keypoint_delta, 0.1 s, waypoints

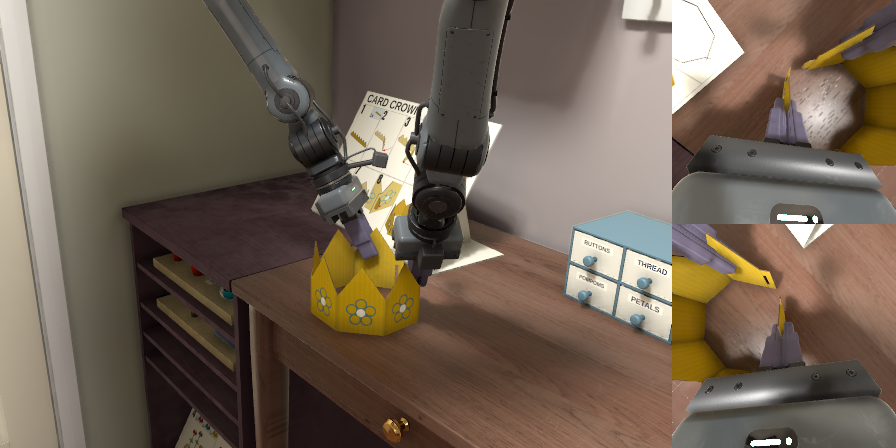R 136 450 989, -4 86 50, 100 -1 9, 4. L 64 450 1094, 47 87 -16, -31 0 -95, 4. Base. Camera 521, 1 35 94, 100 -1 0

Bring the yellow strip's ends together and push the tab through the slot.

R498501507497499497488500499 L505500497498499498497499489 B500500500
